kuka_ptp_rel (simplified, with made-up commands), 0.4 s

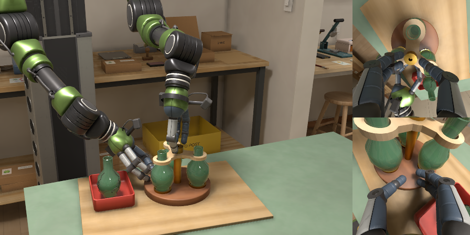R joints -15 11 53 59 -57 6, 570 29 45, 68 42 -61, 66 -71 25, 20, tips 0 -19 146, 12 18 147, -12 18 147. L joints -12 23 66 21 -62 140, 624 78 140, -8 7 -99, 68 -73 -11, 31, tips 0 25 145, 12 -23 146, -12 -24 146. Torso joints 841. Base. Camera 1417 -418 561, -79 49 -35, 53 85 1

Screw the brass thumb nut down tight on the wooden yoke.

R: GRIP(26.9)
L: PTP_REL {A1 0.09, A2 -0.14, A3 -0.42, A4 -0.04, A5 0.85, A6 0.43}
L: GRIP(22.2)
L: SET_thumb({thumb_x 0.0, thumb_y -2.1, thumb_z 0.2})
L: SET_index({index_x 0.0, index_y 1.0, index_z 0.6})
L: SET_middle({middle_x 0.0, middle_y 2.9, middle_z 0.0})
